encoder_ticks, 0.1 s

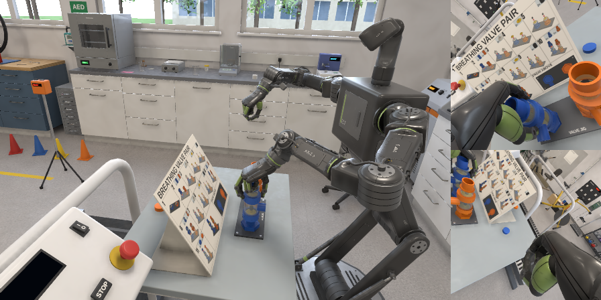R joints 83 77 -73 127 -102 66 -153, 421 -257 250, 1 -1 -100, 90 43 1, 0, tips 17 42 103, 19 52 106, 7 45 63, -10 43 56, -22 42 51. L joints 76 51 -85 119 46 -75 68, 480 169 144, -2 2 -100, -100 7 2, 50, tips 16 -13 125, 24 -79 125, 6 -78 125, -10 -40 62, -21 -39 55. Torso joints 462. Base. Camera 648 983 692, -8 -90 -43, -100 8 3
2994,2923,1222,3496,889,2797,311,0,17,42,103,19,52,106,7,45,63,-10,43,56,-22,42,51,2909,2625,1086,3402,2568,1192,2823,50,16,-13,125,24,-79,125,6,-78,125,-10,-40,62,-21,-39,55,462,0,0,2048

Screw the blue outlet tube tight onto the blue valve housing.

2993,2923,1221,3495,888,2796,311,0,19,47,100,21,46,102,7,46,60,-10,44,54,-22,43,49,2922,2681,1075,3361,2709,1387,2498,35,16,-35,121,23,-67,124,6,-68,123,-10,-40,59,-20,-39,54,462,0,0,2048
